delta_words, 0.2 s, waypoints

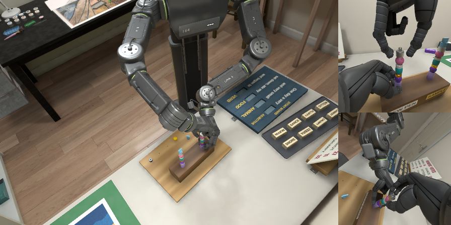R 26 738 491, 1 100 0, 93 -1 37, 22, tips 13 22 104, 20 57 105, 5 57 106, -8 34 55, -18 33 50. L 30 825 493, -47 74 -48, -67 5 74, 11, tips 13 -27 104, 20 -51 105, 5 -50 104, -9 -35 47, -18 -35 43. Base. Camera 906, -10 77 63, 99 13 0

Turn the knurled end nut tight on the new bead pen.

R near 1 tipaway 0 close 1t500501500i500500500l501500501 L tipaway 0 close 11t502487496i499506498m499505498r500499500l501501501 B500500500
